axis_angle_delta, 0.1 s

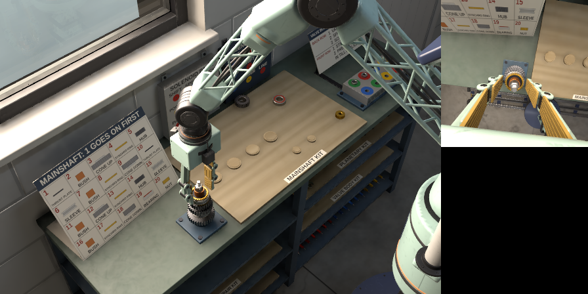R 610 468 174, 0 0 -100, 0 -100 0, 70. Camera -238 1136 1531, 50 -45 -74, -68 -73 -2

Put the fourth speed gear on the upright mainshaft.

position: 0.0 0.0 0.6; rotation: 0.99 0.07 -0.09 0.1
